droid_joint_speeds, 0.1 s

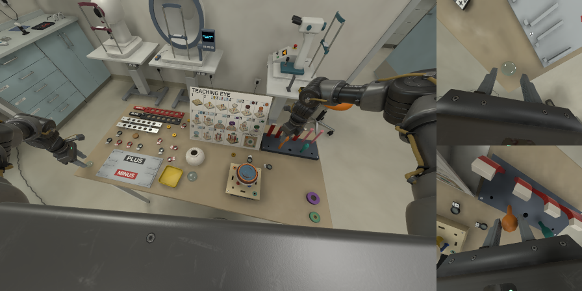R joints 90 29 -122 75 -59 8 105, 587 -311 968, -1 0 -100, 55 -83 0, 34. L joints 72 61 -125 40 -46 29 28, 415 734 899, 0 0 -100, -84 -55 0, 50. Torso joints 899. Base. Camera 120 5 1581, 54 4 -84, 7 -100 0

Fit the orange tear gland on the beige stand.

[0.00, 0.00, 0.00, -0.01, -0.01, 0.01, -0.01, 0.81, 0.00, -0.01, 0.00, 0.00, 0.00, 0.00, 0.00, 0.54, 0.000, 0.000, 0.000, 0.00]
